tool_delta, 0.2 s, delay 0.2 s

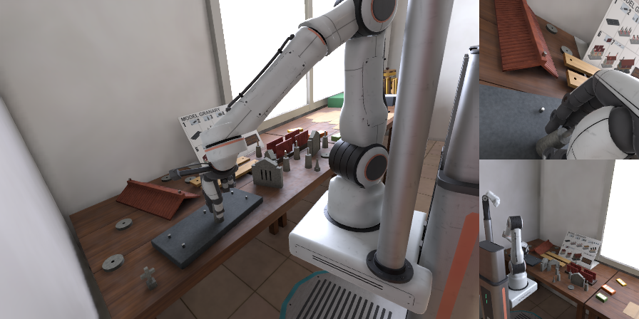R -120 392 587, -2 100 5, -33 -5 94, 17, tips 21 43 176, 34 81 178, 9 81 178, -14 61 79, -31 60 72. Base. Camera 1255, -5 38 92, 99 13 0

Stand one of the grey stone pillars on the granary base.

R500500502500500500503t500499500i500501500m500501500r500500500l501500500 B500500500
